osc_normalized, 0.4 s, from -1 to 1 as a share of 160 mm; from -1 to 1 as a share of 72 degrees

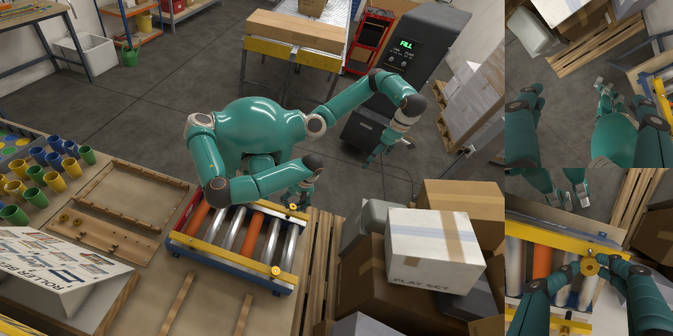R 325 92 174, 1 -1 -100, 19 98 -1, 21, tips 0 -20 145, 12 17 146, -12 19 146. L 253 418 337, 0 0 -100, 45 -89 0, 126, tips 0 75 145, 12 -74 147, -12 -74 147. Base. Camera 769 -264 930, -64 23 -73, 21 97 12

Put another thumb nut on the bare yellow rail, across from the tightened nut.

[-0.030, 0.009, -0.053, 0.000, 0.000, 0.000, 0.90, 0.000, 0.000, 0.000, 0.000, 0.000, 0.000, 0.000, 0.000, 0.000, 0.000, 0.000, 0.000, 0.000, 0.000, 0.000, -1.00, 0.000, 0.000, 0.000, 0.000, 0.000, 0.000, 0.000, 0.000, 0.000, 0.000, 0.000, 0.000]
